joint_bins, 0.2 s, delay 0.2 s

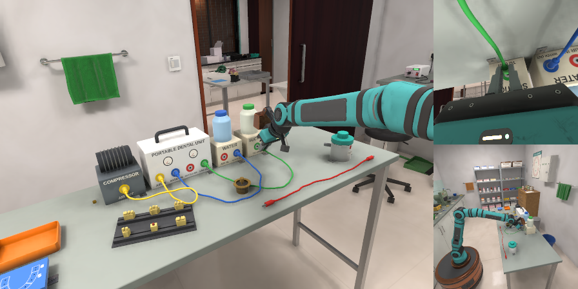R joints -7 16 91 10 35 -15, 937 130 52, 61 17 -78, -27 96 0, 13. Camera 37 513 496, 90 -19 -39, -24 -97 -8

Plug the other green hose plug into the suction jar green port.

128 130 125 128 129 129 0
